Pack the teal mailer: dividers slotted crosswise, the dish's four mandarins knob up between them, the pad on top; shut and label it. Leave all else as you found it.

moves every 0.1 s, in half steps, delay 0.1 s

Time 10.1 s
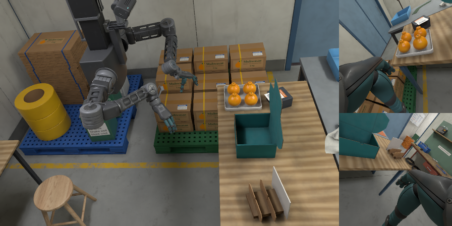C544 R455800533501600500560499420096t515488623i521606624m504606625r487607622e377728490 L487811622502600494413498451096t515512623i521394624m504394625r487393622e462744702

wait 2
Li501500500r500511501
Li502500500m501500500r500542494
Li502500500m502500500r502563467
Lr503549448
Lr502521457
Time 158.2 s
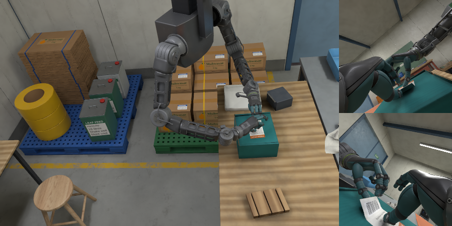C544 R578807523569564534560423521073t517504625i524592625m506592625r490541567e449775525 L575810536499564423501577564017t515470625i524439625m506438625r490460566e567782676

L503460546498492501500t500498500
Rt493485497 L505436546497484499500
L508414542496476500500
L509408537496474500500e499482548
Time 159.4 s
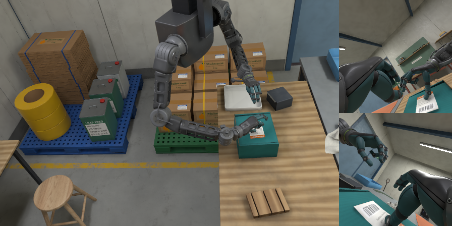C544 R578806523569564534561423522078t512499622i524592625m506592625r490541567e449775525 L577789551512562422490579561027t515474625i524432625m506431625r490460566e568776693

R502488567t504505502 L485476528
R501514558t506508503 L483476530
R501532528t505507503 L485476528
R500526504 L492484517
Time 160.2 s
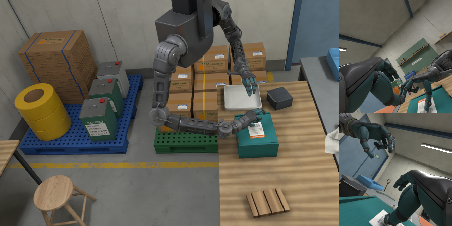C544 R578806534569564534560423522074t515503624i524592625m506592625r490541567e446776529 L573782559512562422490579561045t515483625i524423625m506423625r490460566e569771702

R463434460
R448440448e451464474
R441450445e452466483
R438458442
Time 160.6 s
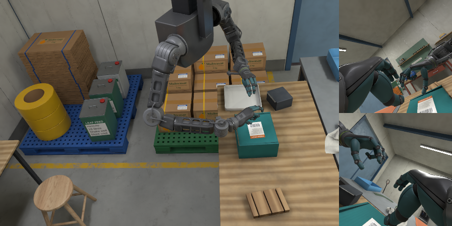C544 R571795527569564534561423522076t515501624i524592625m506592625r490541567e439769523 L573782559512561422490579561045t515483625i524423625m506423625r490460566e569772702

R436460439
R436462436
R440464443
R463476464
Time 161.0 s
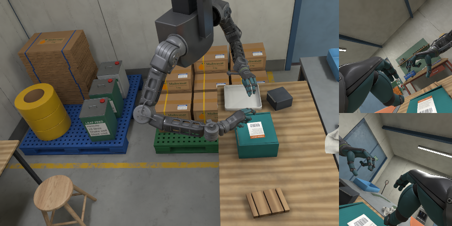C544 R558786514569564534560423522076t515501624i524592625m506592625r490541567e429762520 L573782559512562422490579561045t515483625i524423625m506423625r490460566e569771702

R486492485
R500500500
hold
hold
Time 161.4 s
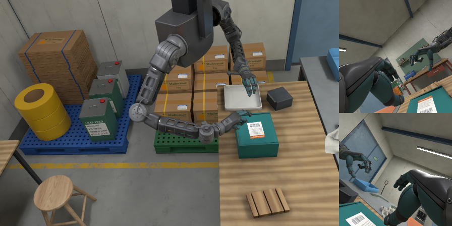C544 R553783510569564534560423522076t515501624i524592625m506592625r490541567e425758519 L573782559512562422490579561045t515483625i524423625m506423625r490460566e569771702

hold
hold
hold
hold
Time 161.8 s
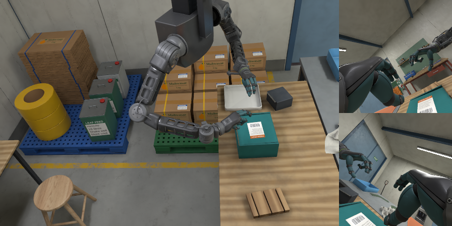C544 R553783510569564534560423522076t515501624i524592625m506592625r490541567e425758519 L573782559512562422490579561045t515483625i524423625m506423625r490460566e569771702

hold
hold
hold
hold
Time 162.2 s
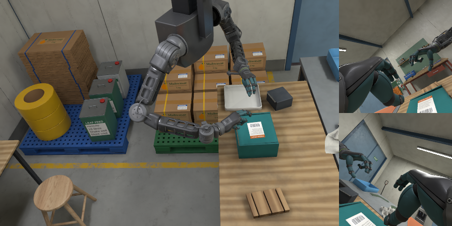C544 R553783510569564534560423522076t515501624i524592625m506592625r490541567e425758519 L573782559512562422490579561045t515483625i524423625m506423625r490460566e569771702

done
